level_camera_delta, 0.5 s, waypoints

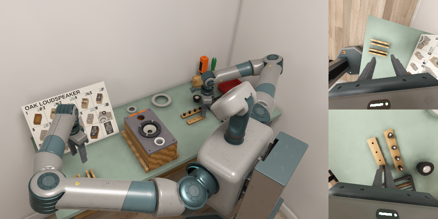R 257 1162 1229, 0 100 0, -1 0 100, 8. L -354 1003 781, 0 100 0, -80 0 60, 56. Base. Camera 1990, 1 68 74, 100 -2 0

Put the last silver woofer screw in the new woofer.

R501480500500500500498 L500500500 B500500500
